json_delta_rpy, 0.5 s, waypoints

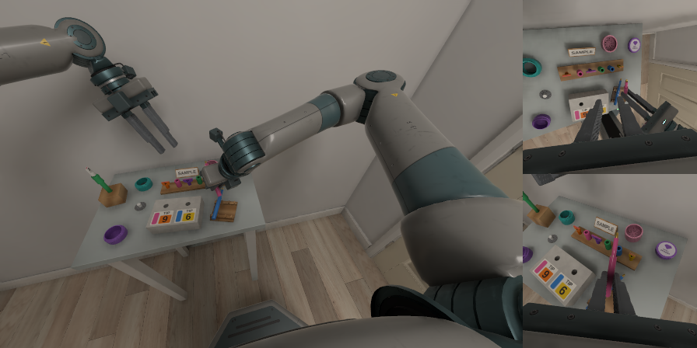R 533 40 85, 44 35 -83, 38 -91 -18, 12. L 602 153 218, -22 -35 -91, 4 -94 35, 32. Base. Camera 135 -18 528, 67 -17 -72, -24 -97 0

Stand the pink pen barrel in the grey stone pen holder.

{"right": {"position": {"x": 26.8, "y": 16.6, "z": 16.6}, "rotation": {"roll": 3.4, "pitch": -16.7, "yaw": 17.7}, "grip": 0.00}, "left": {"position": {"x": 4.1, "y": -23.5, "z": -3.9}, "rotation": {"roll": -3.0, "pitch": 1.9, "yaw": 0.0}}}
